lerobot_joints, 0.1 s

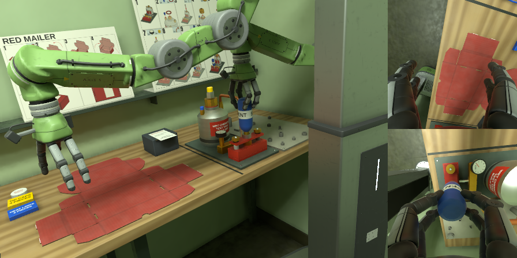R joints -67 -18 61 76 108 162 167, 227 149 195, 0 0 -100, 99 13 0, 28, tips 19 -22 146, 18 23 146, -18 23 146, -18 -24 146. L joints 91 34 27 41 135 127 -112, 73 764 179, 0 0 -100, 92 40 0, 126, tips 18 74 147, 18 -74 147, -18 -74 147, -18 74 147. Torso joints 819. Base. Camera -633 701 458, 88 -35 -31, -41 -91 -12
{"right_j1.pos": -66.8, "right_j2.pos": -18.4, "right_j3.pos": 60.6, "right_j4.pos": 75.5, "right_j5.pos": 107.7, "right_j6.pos": 162.1, "right_j7.pos": 167.1, "right_grip.pos": 22, "right_thumb_x.pos": 19.3, "right_thumb_y.pos": -21.5, "right_thumb_z.pos": 145.5, "right_index_x.pos": 18.4, "right_index_y.pos": 22.5, "right_index_z.pos": 145.9, "right_middle_x.pos": -18.4, "right_middle_y.pos": 23.1, "right_middle_z.pos": 146.2, "right_ring_x.pos": -18.4, "right_ring_y.pos": -24.1, "right_ring_z.pos": 146.0, "left_j1.pos": 90.8, "left_j2.pos": 33.6, "left_j3.pos": 27.3, "left_j4.pos": 40.8, "left_j5.pos": 135.0, "left_j6.pos": 126.9, "left_j7.pos": -112.5, "left_grip.pos": 100, "left_thumb_x.pos": 18.4, "left_thumb_y.pos": 74.0, "left_thumb_z.pos": 146.6, "left_index_x.pos": 18.4, "left_index_y.pos": -74.1, "left_index_z.pos": 146.5, "left_middle_x.pos": -18.4, "left_middle_y.pos": -74.1, "left_middle_z.pos": 146.5, "left_ring_x.pos": -18.4, "left_ring_y.pos": 74.1, "left_ring_z.pos": 146.5, "t1.pos": 819.1, "forward.pos": 0.0, "left.pos": 0.0, "turn_left.pos": 0.0}

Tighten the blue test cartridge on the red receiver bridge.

{"right_j1.pos": -66.8, "right_j2.pos": -18.6, "right_j3.pos": 61.0, "right_j4.pos": 75.2, "right_j5.pos": 107.7, "right_j6.pos": 162.1, "right_j7.pos": 166.4, "right_grip.pos": 12, "right_thumb_x.pos": 19.5, "right_thumb_y.pos": -21.0, "right_thumb_z.pos": 145.3, "right_index_x.pos": 18.4, "right_index_y.pos": 21.7, "right_index_z.pos": 145.4, "right_middle_x.pos": -18.4, "right_middle_y.pos": 22.3, "right_middle_z.pos": 145.8, "right_ring_x.pos": -18.4, "right_ring_y.pos": -22.9, "right_ring_z.pos": 145.6, "left_j1.pos": 90.8, "left_j2.pos": 33.5, "left_j3.pos": 27.3, "left_j4.pos": 40.8, "left_j5.pos": 135.0, "left_j6.pos": 127.0, "left_j7.pos": -112.5, "left_grip.pos": 100, "left_thumb_x.pos": 18.4, "left_thumb_y.pos": 74.0, "left_thumb_z.pos": 146.6, "left_index_x.pos": 18.4, "left_index_y.pos": -74.1, "left_index_z.pos": 146.5, "left_middle_x.pos": -18.4, "left_middle_y.pos": -74.1, "left_middle_z.pos": 146.5, "left_ring_x.pos": -18.4, "left_ring_y.pos": 74.1, "left_ring_z.pos": 146.5, "t1.pos": 819.2, "forward.pos": 0.0, "left.pos": 0.0, "turn_left.pos": 0.0}
